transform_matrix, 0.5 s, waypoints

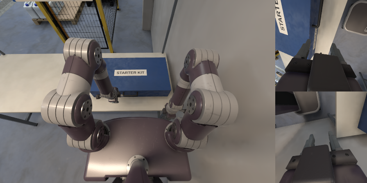R 224 -210 967, -1 0 -100, 100 1 -1, 50. L 350 152 1019, 32 -4 -95, -95 -1 -32, 70. Base. Head 0 62. Camera 6 -1 1747, 47 0 -88, 0 -100 0
right matrix: -0.006 1.000 -0.011 0.224 1.000 0.006 0.001 -0.210 0.001 -0.011 -1.000 0.967; gripper: 0.050
left matrix: -0.007 -0.948 0.318 0.350 -0.999 -0.006 -0.038 0.152 0.038 -0.318 -0.947 1.019; gripper: 0.070
base: 0.000 0.000 0.000
head: -0.001 1.084

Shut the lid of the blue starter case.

left matrix: -0.006 -0.948 0.318 0.350 -0.999 -0.006 -0.037 0.150 0.037 -0.318 -0.947 1.018
